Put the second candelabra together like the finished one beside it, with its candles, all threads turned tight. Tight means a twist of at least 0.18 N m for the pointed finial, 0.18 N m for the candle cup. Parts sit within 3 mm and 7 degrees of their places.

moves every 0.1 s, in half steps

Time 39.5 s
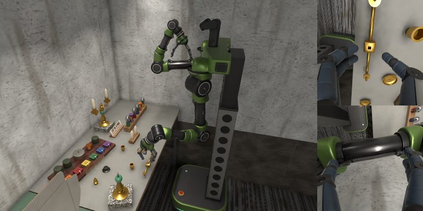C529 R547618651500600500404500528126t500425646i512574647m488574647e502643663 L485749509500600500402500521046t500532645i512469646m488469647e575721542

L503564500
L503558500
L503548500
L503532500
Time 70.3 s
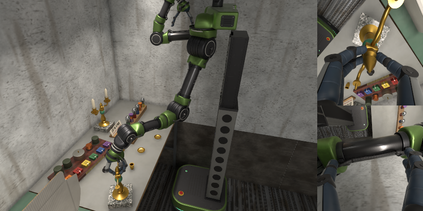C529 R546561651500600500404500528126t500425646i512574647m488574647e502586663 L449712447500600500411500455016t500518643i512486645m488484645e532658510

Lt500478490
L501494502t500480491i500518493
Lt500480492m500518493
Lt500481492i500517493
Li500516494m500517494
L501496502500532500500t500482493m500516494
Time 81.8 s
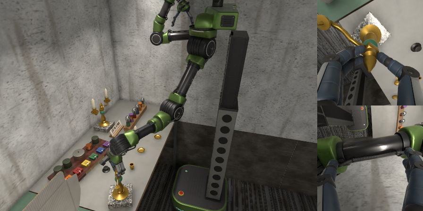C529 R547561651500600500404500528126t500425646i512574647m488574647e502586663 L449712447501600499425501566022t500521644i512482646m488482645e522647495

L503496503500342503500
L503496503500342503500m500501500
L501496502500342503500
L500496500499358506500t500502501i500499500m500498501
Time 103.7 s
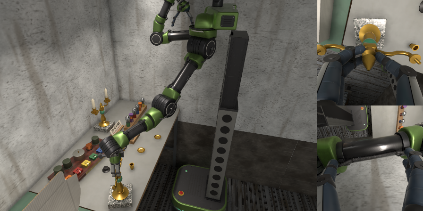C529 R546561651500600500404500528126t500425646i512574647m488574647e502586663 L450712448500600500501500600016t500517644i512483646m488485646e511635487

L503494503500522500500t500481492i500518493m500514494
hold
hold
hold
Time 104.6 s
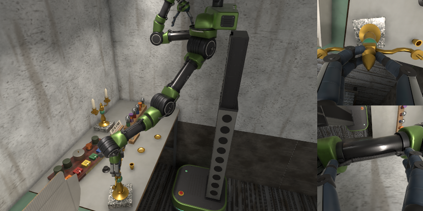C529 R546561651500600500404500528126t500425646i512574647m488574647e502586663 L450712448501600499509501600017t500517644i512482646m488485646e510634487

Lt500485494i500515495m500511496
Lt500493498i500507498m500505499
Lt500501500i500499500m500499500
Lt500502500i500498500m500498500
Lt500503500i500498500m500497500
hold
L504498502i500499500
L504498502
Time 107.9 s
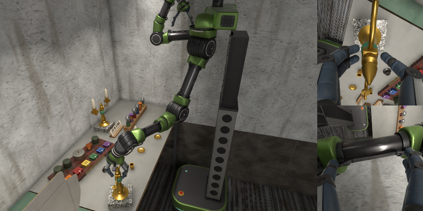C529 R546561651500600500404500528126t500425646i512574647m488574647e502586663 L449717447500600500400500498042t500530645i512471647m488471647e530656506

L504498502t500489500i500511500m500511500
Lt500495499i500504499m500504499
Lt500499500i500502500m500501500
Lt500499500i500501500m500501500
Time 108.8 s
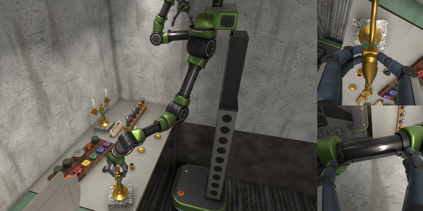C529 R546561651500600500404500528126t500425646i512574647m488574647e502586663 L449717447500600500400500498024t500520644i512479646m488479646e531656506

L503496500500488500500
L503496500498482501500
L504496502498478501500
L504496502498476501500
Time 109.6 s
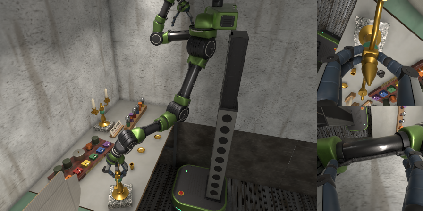C529 R546561651500600500404500528126t500425646i512574647m488574647e502586663 L449717447500600500402500481024t500520644i512480646m488479646e531657507

hold
hold
hold
hold
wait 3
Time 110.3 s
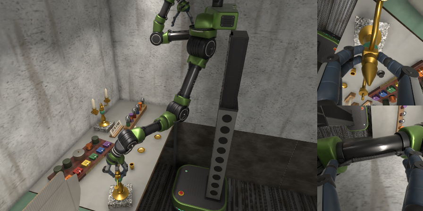C529 R546561651500600500404500528126t500425646i512574647m488574647e502586663 L449717446500600500402500481024t500520644i512480646m488479646e531657507

Lt500483493i500514495m500515495
Lt500497499i500502499m500503499
Lt500501500i500499500m500499500
Lt500502500i500498500m500498500
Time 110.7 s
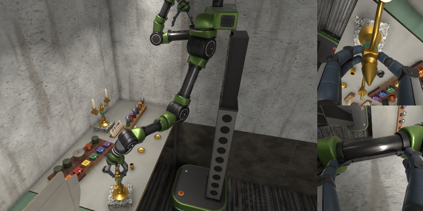C529 R546561651500600500404500528126t500425646i512574647m488574647e502586663 L449717446500600500402500480028t500522644i512479646m488477646e531657507

L503498500t500503500i500497500m500497500
Lt500505500i500494500m500496500
Lt500506500m500496500
Lt500504501i500496500
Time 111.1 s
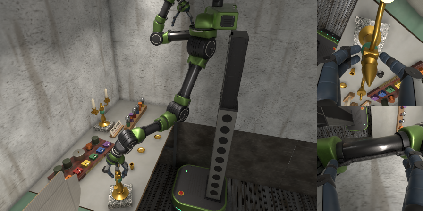C529 R546561651500600500404500528126t500425646i512574647m488574647e502586663 L450717446500600500402500479038t500528645i512473646m488473646e531657507

hold
hold
L504490502t500502500i500498500m500498500
L504470502t500502500i500498500
L504450502
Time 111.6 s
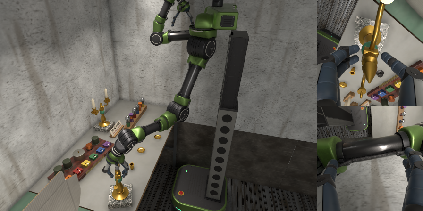C529 R546561651500600500404500528126t500425646i512574647m488574647e502586663 L450715446500600500402500479043t500531645i512471646m488470646e531657508

L503432503
L503424503t500507500i500493500m500493500
L504420505t500512500i500487500m500488500
L505420512500502500500t500511500
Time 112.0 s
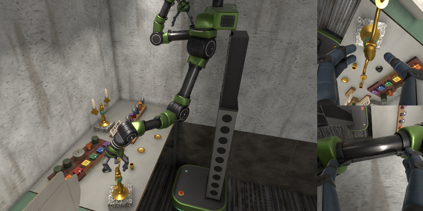C529 R546561651500600500404500528126t500425646i512574647m488574647e502586663 L450704446500600500402500479059t500539645i512463647m488463646e531657508

L507422528500506500500i500493500
L512430552500510500500
L520440584500516500500
L526448611500522500500
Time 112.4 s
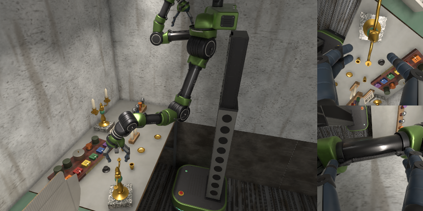C529 R546561651500600500404500528126t500425646i512574647m488574647e502586663 L451694454500600500401500485067t500543645i512459646m488459646e533658510

L529452629500526500500
L531454638502528499500
L530458641502528499500
L532468642502530499500
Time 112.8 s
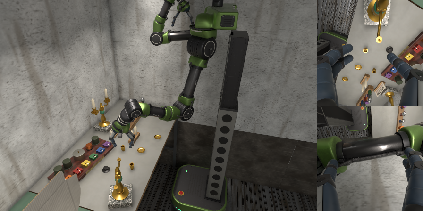C529 R546561651500600500404500528126t500425646i512574647m488574647e502586663 L455687475500600499400500499067t500543645i512458646m488458646e539662519

L532486642502532499500
L530508641502534499500
L531534635503534500500
L529558626501534502500
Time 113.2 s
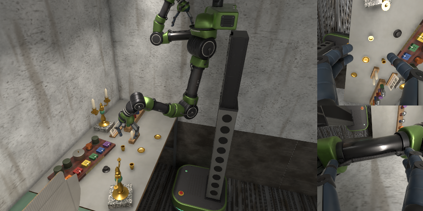C529 R546561651500600500404500528126t500425646i512574647m488574647e502586663 L460689496500600500401500517067t500543645i512458646m488458646e548665528

L527580615501532502500
L524596605500530500500
L522608596500530500500
L520616590502528499500
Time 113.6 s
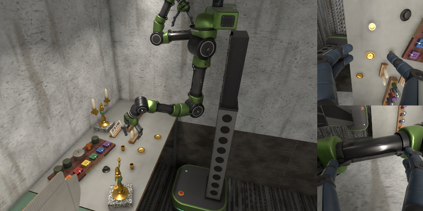C529 R547561651500600500404500528126t500425646i512574647m488574647e502586663 L463703512500600499406500533067t500543645i512458646m488458646e558666534

L520618587503528500500
L522620586501528502500
L522620586501528502500
L522618586501530502500
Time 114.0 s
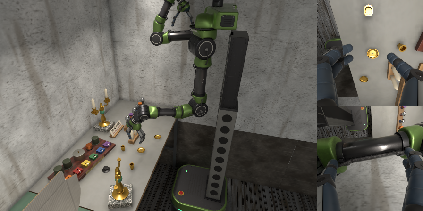C529 R546561651500600500404500528126t500425646i512574647m488574647e502586663 L466722526500600500411500547067t500543645i512458646m488458646e565666536

L520618584501528502500
L520618584501528502500
L519616583500528500500
L520608577500526500500
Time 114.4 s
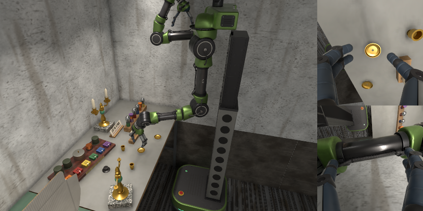C529 R547561651500600500404500528126t500425646i512574647m488574647e502586663 L468740539500600500420501559067t500543645i512458646m488458646e567666536

L517590564500522500500
L514566548501516502500
L509538529
hold
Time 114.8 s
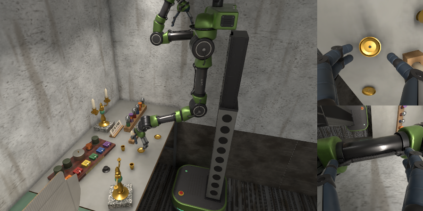C529 R546561651500600500404500528126t500425646i512574647m488574647e502586663 L470751546500600500425500566067t500543645i512458646m488458646e565666535

hold
hold
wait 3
L500500500
hold
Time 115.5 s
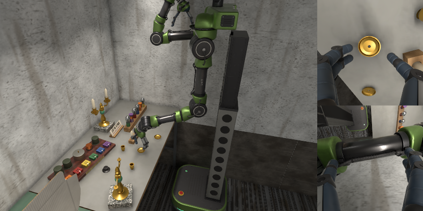C529 R546561651500600500404500528126t500425646i512574647m488574647e502586663 L470751546500600500425500566067t500543645i512458646m488458646e565666535

L499500498
hold
L502500499
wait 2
L504516502
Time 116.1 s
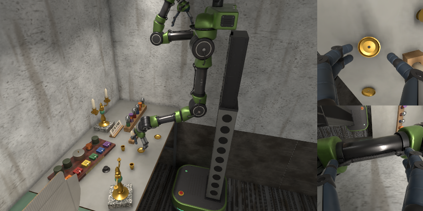C529 R546561651500600500404500528126t500425646i512574647m488574647e502586663 L470751546500600500425500566067t500543645i512458646m488458646e564666535

L506532501
L506544501
L504546499499502498500
L503542500
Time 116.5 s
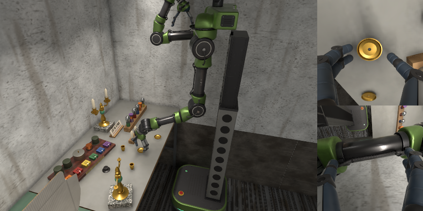C529 R547561651500600500404500528126t500425646i512574647m488574647e502586663 L470757546500600500425500566067t500543645i512458646m488458646e563666535

L500534500
L503522500500500500500
L502512499
hold
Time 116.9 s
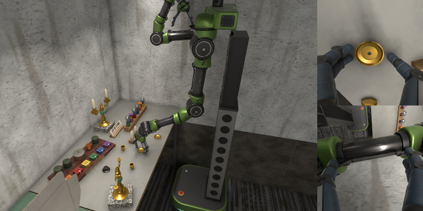C529 R546561651500600500404500528126t500425646i512574647m488574647e502586663 L470761546501600500426501567067t500543645i512458646m488458646e560666535

hold
hold
hold
Lt500496500i500504500m500504500
Lt500495500i500505500m500505500
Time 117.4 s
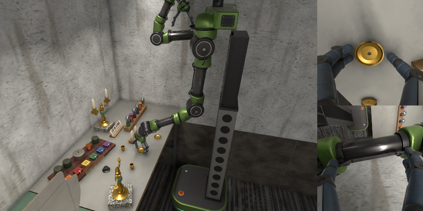C529 R547561652500600500404500528126t500425646i512574647m488574647e502586663 L470761546501600500426501567066t500542645i512459646m488460646e560666535

hold
Lt500495500i500505500m500505500
Lt500495500i500505500m500505500
Lt500495500i500505500
Lt500495500i500505500m500505500
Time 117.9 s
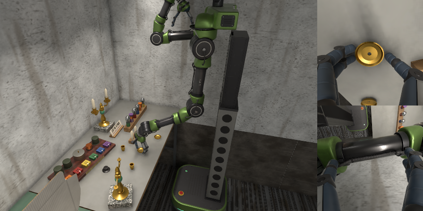C529 R547561652500600500404500528126t500425646i512574647m488574647e502586663 L470761546500600500425500567057t500538645i512464646m488465646e560666535

Lt500495500i500505500
Lt500495500i500505500m500505500
Lt500500501i500505500m500501500
Lt500498500i500501500m500501500
Lt500495500i500503500m500503500
Lt500495499
L503498500t500494499m500504500
L504492499
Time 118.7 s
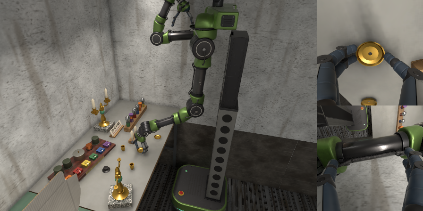C529 R547561652500600500404500528126t500425646i512574647m488574647e502586663 L470761546500600500425500567052t500536645i512467646m488467647e560666535

L505478496
L504460486500500503500
L507440461496500508500i500505499
L509424433495500512500
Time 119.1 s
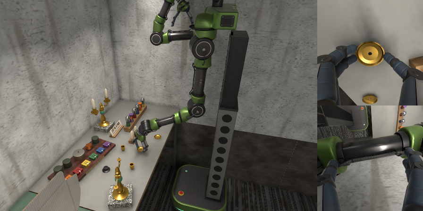C529 R546561651500600500404500528126t500425646i512574647m488574647e502586663 L470757545500600499426500567051t500535645i512467647m488467647e563666535

L512412407491500515500
L513404393490500516500
L515400386488500517500
L516398384490500519500
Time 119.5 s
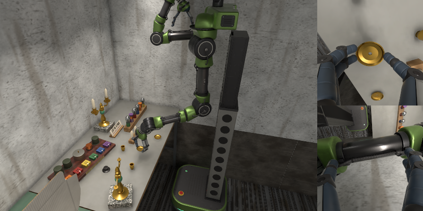C529 R547561651500600500404500528126t500425646i512574647m488574647e502586663 L472743530491599495426497567051t500535645i512467647m488467647e572666537

L516400384488500520500
L516400381488500520500
L514400382488500517500
L511400382490500516500
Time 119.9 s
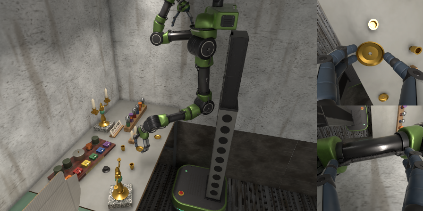C529 R546561651500600500404500528126t500425646i512574647m488574647e502586663 L473727512481598490426492567051t500535645i512467647m488467647e575665541

L499400382
L483402382
L459408384501500494500
L438418387507500484500
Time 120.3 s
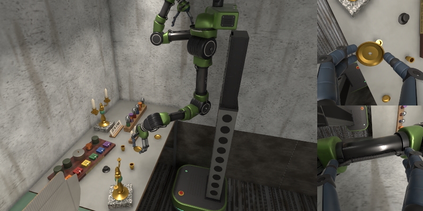C529 R547561652500600500404500528126t500425646i512574647m488574647e502586663 L471713494476596488427491568051t500535645i512467647m488467647e567666539

L415428397514498473500
L401438408519498466500
L405450425519500466500
L421462446514500470500
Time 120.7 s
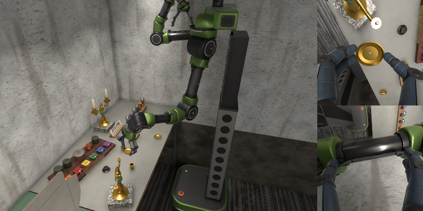C529 R546561651500600500404500528126t500425646i512574647m488574647e502586663 L458703479491600496426496567051t500535645i512467647m488467647e544663521

L451474468509500480500
L476484486
hold
hold
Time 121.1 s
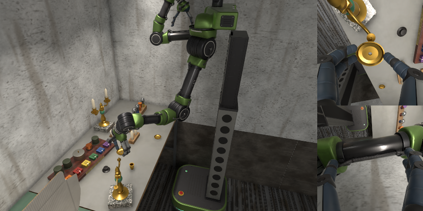C529 R546561651500600500404500528126t500425646i512574647m488574647e502586663 L451701475500600500425500567051t500535645i512467647m488467647e533659514

hold
hold
L490508488502500499500
L480516475
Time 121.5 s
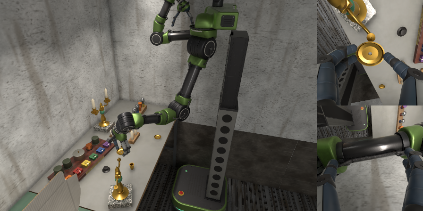C529 R546561651500600500404500528126t500425646i512574647m488574647e502586663 L451701475501600500425500567051t500535645i512467647m488467647e533659514

L479524471503500497500
L482526476
L490520485
hold
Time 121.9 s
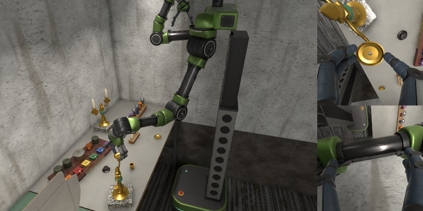C529 R546561651500600500404500528126t500425646i512574647m488574647e502586663 L448705471502600502425500567051t500535645i512467647m488467647e529656510

hold
hold
hold
hold
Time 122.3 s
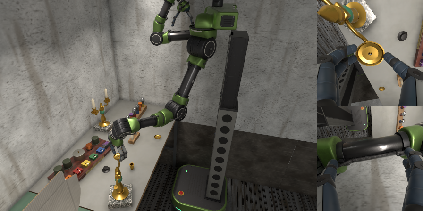C529 R546561651500600500404500528126t500425646i512574647m488574647e502586663 L447705470502600501425500567051t500535645i512467647m488467647e529656510

hold
L501500502
L501504502
L501508502
L503512503
